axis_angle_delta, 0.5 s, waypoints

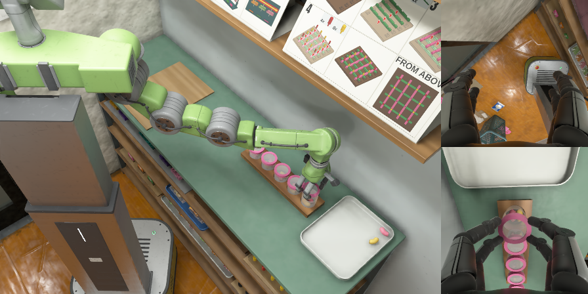R -23 -784 101, 0 0 -100, -65 76 0, 43, tips 19 -29 146, 18 30 146, -18 29 146, -18 -29 146. L 316 369 67, 0 0 -100, 0 -100 0, 126, tips 18 74 147, 18 -74 147, -18 -74 147, -18 74 147. Base. Camera -842 -507 1333, 63 3 -78, 2 -100 -1

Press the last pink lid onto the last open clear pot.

right position: 1.8 1.6 -0.1; rotation: 0.92 -0.39 0.03 0.2; gripper: 2.8; thumb: -0.1 1.9 -0.6; index: 0.2 -2.9 -1.0; middle: 0.2 -2.8 -1.0; ring: 0.2 2.6 -0.9
left position: 0.0 0.0 0.0
base: -1.6 -1.5 0.0
